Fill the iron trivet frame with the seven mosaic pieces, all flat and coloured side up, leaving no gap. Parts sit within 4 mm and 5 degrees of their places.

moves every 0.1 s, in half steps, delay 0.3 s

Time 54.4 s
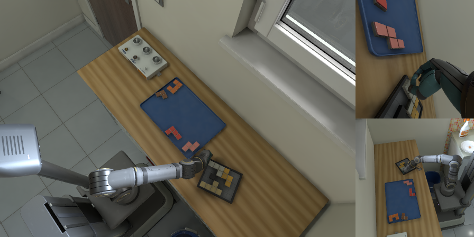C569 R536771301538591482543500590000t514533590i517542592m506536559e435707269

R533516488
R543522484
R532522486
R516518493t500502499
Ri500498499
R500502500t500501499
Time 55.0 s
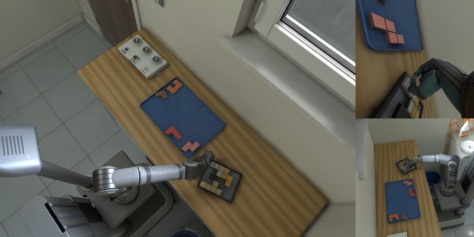C569 R541774299538591482544500590000t514533590i517542592m506536558e441707272

R500490500
R502482501
R502476501
R502478501
R500486500
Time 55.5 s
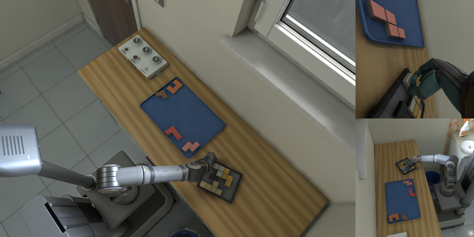C569 R542775299538591482544500590000t514533590i516542592m506536558e441707272

hold
hold
hold
hold
hold
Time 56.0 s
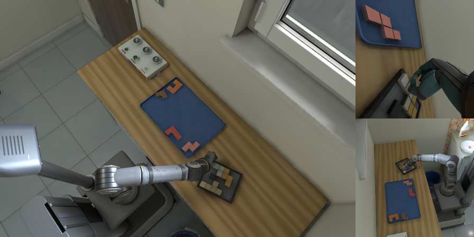C569 R542771299538591482543500590000t514533590i516542592m506536558e440707272

hold
R483512508
R469524516
R469528516
R482522510
R496514502
R503506499
R507502497
R507500497
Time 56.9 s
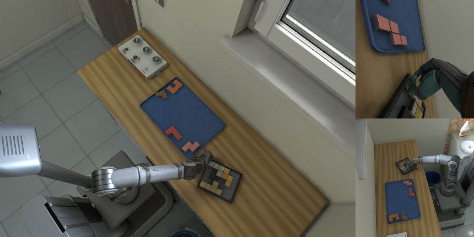C569 R537775301538591482544500590000t514533590i516542592m506536558e438707271

R507500497
R507500497
R505494499
R503488499
R500480500
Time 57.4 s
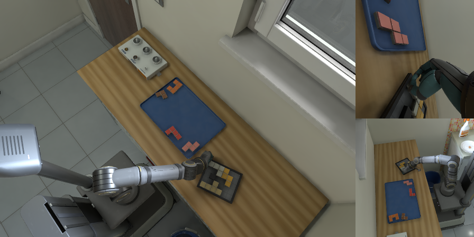C569 R538776300538591482543500590000t514533590i516542592m506536558e439707271

R500476500
hold
R502490501
hold
hold
